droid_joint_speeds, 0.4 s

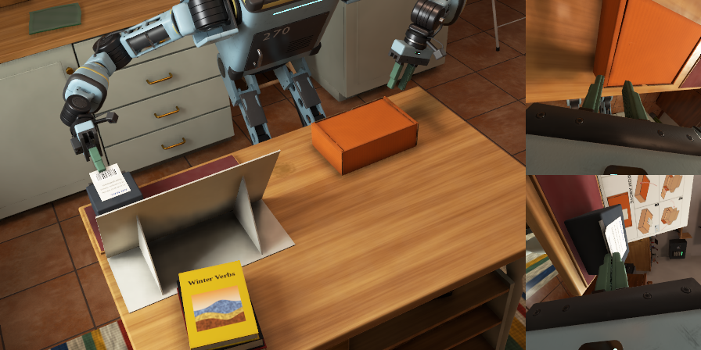R joints 157 129 -118 93 126 -37 -151, 375 -704 98, 94 2 -34, 34 0 94, 0. L joints 125 46 -87 107 104 -72 60, 508 128 136, 0 -42 -91, 1 -91 42, 30. Torso joints 312. Base. Camera 1814 -822 1163, -71 28 -64, 43 90 -9

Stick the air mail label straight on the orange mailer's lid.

[-0.23, -0.01, 0.35, 0.12, -0.04, -0.09, 0.25, 1.00, 0.00, 0.00, 0.00, 0.00, 0.00, 0.00, 0.00, 0.73, 0.000, 0.000, 0.000, 0.000]
